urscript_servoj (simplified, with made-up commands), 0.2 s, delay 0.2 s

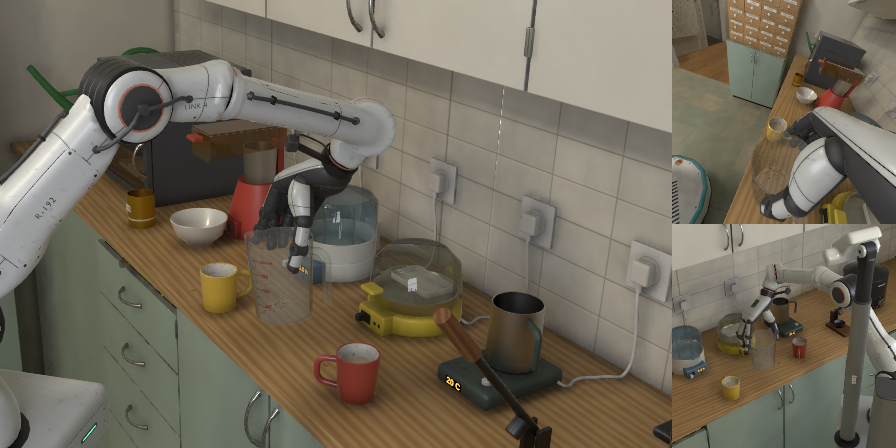R joints -48 39 68 6 101 -114, 352 523 185, -21 -22 -95, -62 78 -4, 116, tips 21 1 176, 30 146 178, 5 131 178, -18 133 173, -39 134 152. Torso joints 580. Camera 732 -897 797, -18 92 -36, 98 20 3
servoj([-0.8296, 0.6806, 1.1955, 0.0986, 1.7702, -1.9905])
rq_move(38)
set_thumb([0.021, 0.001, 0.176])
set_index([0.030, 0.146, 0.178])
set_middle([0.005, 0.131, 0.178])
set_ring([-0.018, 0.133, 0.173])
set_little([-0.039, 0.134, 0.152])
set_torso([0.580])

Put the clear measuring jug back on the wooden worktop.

servoj([-0.8348, 0.7272, 1.2557, 0.1946, 1.6754, -2.0087])
rq_move(66)
set_thumb([0.024, 0.037, 0.176])
set_index([0.029, 0.129, 0.182])
set_middle([0.006, 0.120, 0.177])
set_ring([-0.018, 0.134, 0.173])
set_little([-0.039, 0.135, 0.153])
